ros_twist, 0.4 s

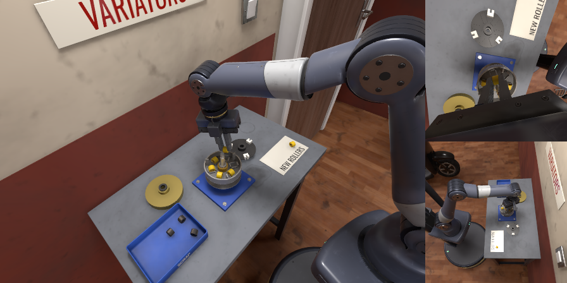R 505 214 140, -13 -12 -98, -73 -66 17, 14. Camera 108 459 631, 63 -32 -71, -51 -86 -6

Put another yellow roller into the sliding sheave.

twist: {linear: {x: 0.001, y: -0.002, z: -0.039}, angular: {x: 0.00, y: 0.00, z: 0.00}}
gripper: {position: 0.000}
